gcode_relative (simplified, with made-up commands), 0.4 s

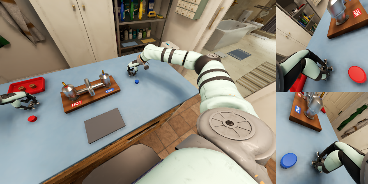R 593 -287 16, 0 0 -100, 66 75 0, 10, tips 13 23 104, 14 54 105, 5 37 60. L 594 280 16, -1 0 -100, -75 66 0, 10, tips 13 -23 104, 13 -55 105, 5 -37 59. Base. Camera 148 -41 467, 49 -36 -79, -49 -87 8

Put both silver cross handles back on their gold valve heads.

T1 G91 G1 X-4.0 Y20.0 Z54.7 A-0.1 B-0.2 C0.3 S0.0
T1 M100 (thumb) -0.8 -5.5 1.6
T1 M100 (index) -1.2 6.4 2.1
T1 M100 (middle) 0.0 0.1 -2.6
T2 G91 G1 X-5.4 Y-20.5 Z54.3 A0.3 B-0.4 C0.0 S0.0
T2 M100 (thumb) -0.7 6.2 2.4
T2 M100 (index) -1.5 -5.6 2.6
T2 M100 (middle) 0.1 -0.1 -3.0
